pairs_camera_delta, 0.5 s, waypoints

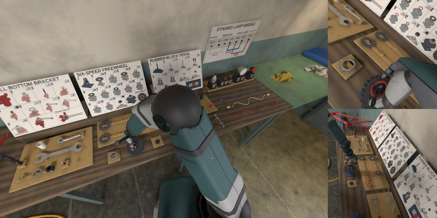R -197 208 759, 0 85 53, -47 -47 75, 39, tips 15 10 124, 15 84 125, 6 44 74. Base. Camera 796, 0 -64 -77

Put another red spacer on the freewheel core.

position x=+3 y=+3 z=+4 rotation rx=+0.0 ry=-0.1 rz=+0.0 grip=-1 thumb thumb_x=+0 thumb_y=+1 thumb_z=+0 index index_x=+1 index_y=-1 index_z=+0 middle middle_x=+0 middle_y=+0 middle_z=+0 | base forward=+0 left=+0 turn_left=+0.0
